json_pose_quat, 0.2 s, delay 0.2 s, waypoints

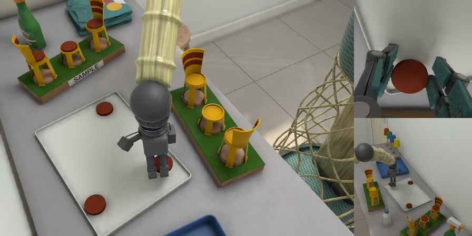R 796 -12 62, -1 0 -100, -26 -97 0, 53. Base. Camera 942 434 797, -26 -58 -77, -91 41 0
{"arm": {"position": [0.796, -0.012, 0.062], "rotation": [0.001, 0.991, -0.131, -0.003], "gripper": 0.053}, "base": [0.000, 0.000, 0.000]}

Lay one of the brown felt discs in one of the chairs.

{"arm": {"rotation": [0.000, 0.992, -0.127, -0.005], "gripper": 0.052}}
